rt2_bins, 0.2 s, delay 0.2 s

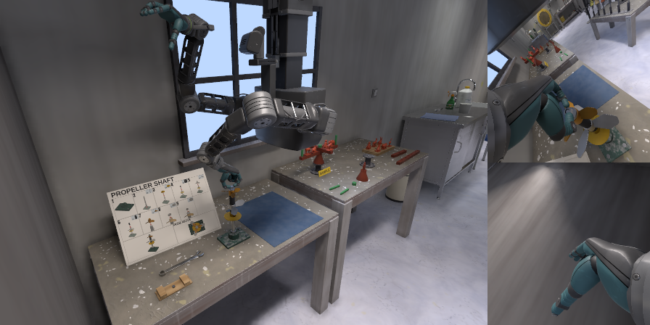R 566 4 936, 71 42 -57, 56 18 81, 96, tips 15 -12 123, 21 106 124, 4 106 125, -13 107 122. L 312 -25 280, -1 -1 -100, 100 -10 0, 5, tips 18 -32 106, 19 -60 108, 6 -45 63, -10 -42 56. Base. Camera 920 897 851, -55 -75 -37, -80 60 -3

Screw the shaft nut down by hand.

0 128 128 128 128 128 128 0 128 128 128 128 128 128 128 128 128 128 128 128 128 129 128 128 127 45 255 128 128 128 128 128 128 128 128 128 128 128 128 128 128 128
